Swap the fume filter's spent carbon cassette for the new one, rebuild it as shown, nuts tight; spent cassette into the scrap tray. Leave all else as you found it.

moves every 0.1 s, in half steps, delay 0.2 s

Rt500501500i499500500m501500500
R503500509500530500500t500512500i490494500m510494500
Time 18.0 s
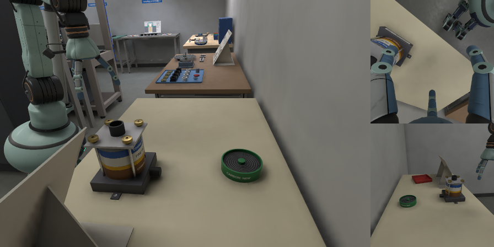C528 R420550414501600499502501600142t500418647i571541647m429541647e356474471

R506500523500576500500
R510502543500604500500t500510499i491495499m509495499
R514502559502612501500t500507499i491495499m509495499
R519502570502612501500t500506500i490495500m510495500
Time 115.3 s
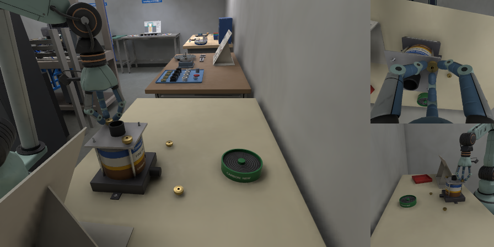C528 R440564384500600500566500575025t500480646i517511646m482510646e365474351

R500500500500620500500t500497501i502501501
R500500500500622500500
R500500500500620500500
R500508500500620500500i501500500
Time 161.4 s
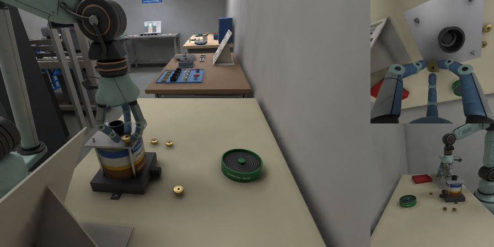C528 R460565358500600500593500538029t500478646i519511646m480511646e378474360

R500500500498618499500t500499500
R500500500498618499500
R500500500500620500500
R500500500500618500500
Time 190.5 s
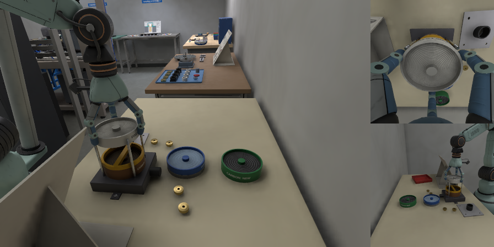C528 R450564372500600500561500579113t500433648i556532647m445531647e370473357

R551464509
R575486513
R602500519
R617504522
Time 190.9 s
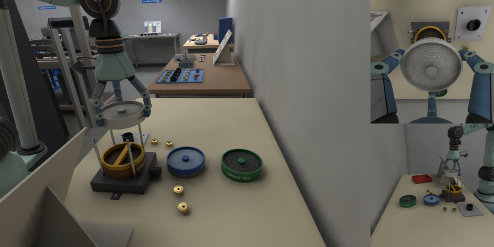C528 R461555373499600500561501579113t500433648i556532647m445531647e378474359

R622520522
R611540520
R587570516
R560596510
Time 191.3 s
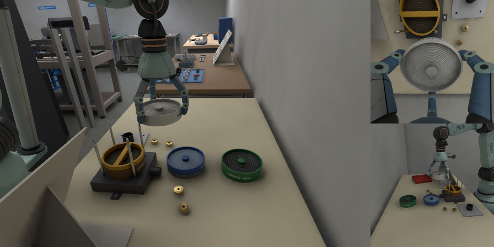C528 R486559378498600499561501579113t500433648i556532647m445531647e403480363

R536610507
R519612503
R507598500
R501574498
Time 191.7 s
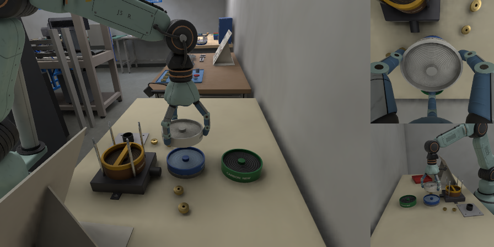C528 R495581380499600499561501579113t500433648i556532647m445531647e417488366

R498542499
hold
hold
hold
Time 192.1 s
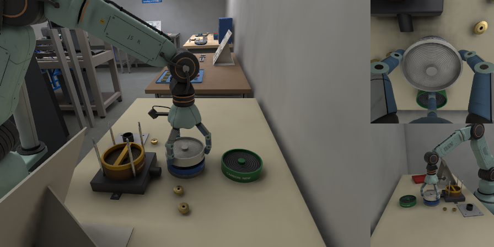C528 R496592379499600500561501579113t500433648i556532647m445531647e420490366

R502506501
R502512501
R502516501
R500514500m532484498
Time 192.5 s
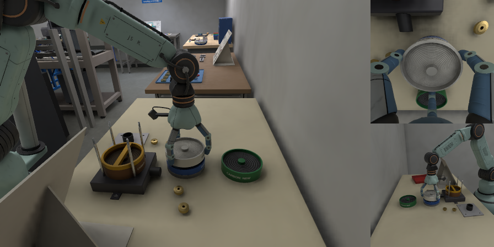C528 R496593380500600500561501579113t500433648i556532647m445531647e420490366

R500508500
hold
hold
Rt500510501i484491501m516492501
R500500500t500501500i500500501m500500501
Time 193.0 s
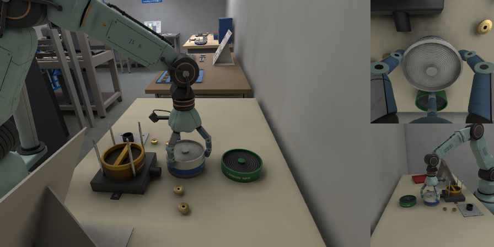C528 R496594380500600500561500579116t500432647i557533647m444532647e421491367

Rt500498500i502501500m498501500
R500494500t500496500i503502500m497502500
R500472500t500491500i508504500m491505500
R500444500t500499500i502501500m497502500
R497416498t500496499i505503499m494504499
R492398497
R481390497m496502500
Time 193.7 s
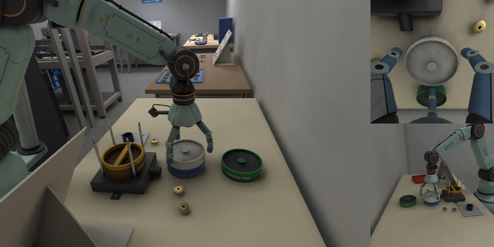C528 R496586380500600500561500579128t500427647i562535647m438536647e417488366

R467394495
R442406491i501501500
R417424484
R393456481
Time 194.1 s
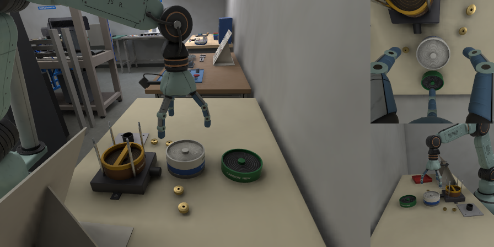C528 R490563379500600500561500579136t500424646i565537646m434538647e404481364

R378482478
R380498479
R391506481
R414530485
